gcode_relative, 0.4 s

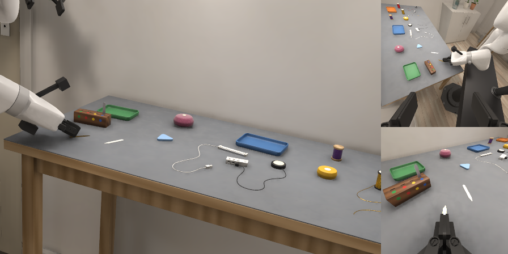R 376 -57 27, 83 15 -53, 17 -98 0, 0. L 353 240 297, 11 -77 -63, -93 -30 21, 89. Camera 134 -1385 522, 38 86 -33, 92 -37 10

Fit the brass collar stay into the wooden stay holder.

T1 G91 G1 X-0.4 Y0.0 Z12.0 A0.1 B0.0 C0.1 S8.0
